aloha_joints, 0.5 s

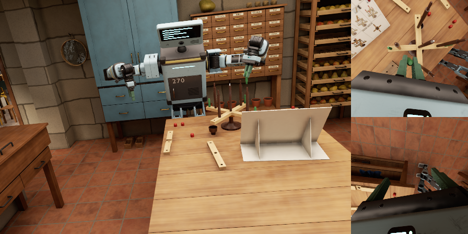R joints 12 87 26 135 99 -103 -65, 313 -395 1027, 0 0 -100, -94 -34 0, 110. L joints 114 66 -62 90 -76 99 149, 513 387 1151, 20 -35 -91, -87 -50 0, 13. Torso joints 437. Base. Camera 2178 2 1567, -93 -5 -36, -1 99 -11
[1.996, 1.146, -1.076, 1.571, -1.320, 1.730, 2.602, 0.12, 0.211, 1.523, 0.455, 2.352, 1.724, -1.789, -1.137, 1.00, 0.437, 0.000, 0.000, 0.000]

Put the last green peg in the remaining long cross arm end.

[1.959, 1.125, -1.004, 1.551, -1.263, 1.632, 2.264, 0.00, 0.210, 1.524, 0.454, 2.350, 1.724, -1.787, -1.138, 1.00, 0.437, 0.000, 0.000, 0.000]
